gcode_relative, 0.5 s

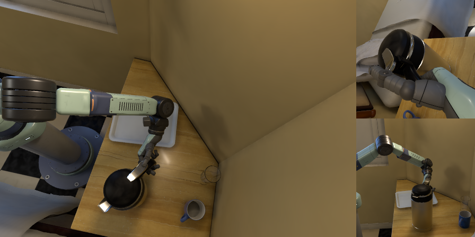R 525 404 237, 96 -11 -26, -23 -82 -52, 6, tips 111 26 72, 22 56 123, 5 38 108, -15 133 108, -24 37 55. Camera 613 348 983, -27 30 -92, 55 83 11

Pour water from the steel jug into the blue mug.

G91 G1 X-0.2 Y4.1 Z-13.9 A0.9 B0.6 C0.0 S0.0
M100 (thumb) -2.6 6.5 -4.1
M100 (index) -1.0 -4.9 -2.1
M100 (ring) -8.4 -2.0 2.7
